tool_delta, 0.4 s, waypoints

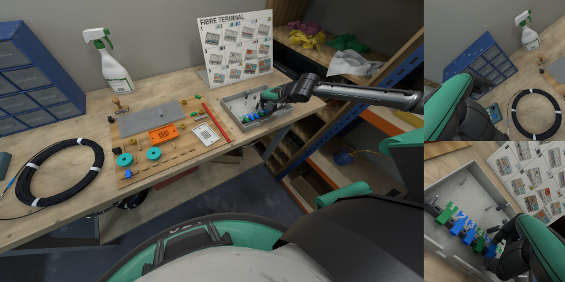R 247 429 470, 19 97 14, -46 -4 89, 11, tips 15 28 124, 15 63 125, 7 45 63, -10 43 56, -22 42 51. L -463 63 133, 1 100 0, 45 0 -89, 96, tips 15 12 123, 21 -106 124, 4 -106 125, -13 -107 122, -28 -104 102. Base. Head -18 52. Camera 1365, 1 82 57, 100 -2 0

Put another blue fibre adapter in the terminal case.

R500501501500514502489t501514496i502486496m500499500r500500500l501499501 L500500500 B500500500
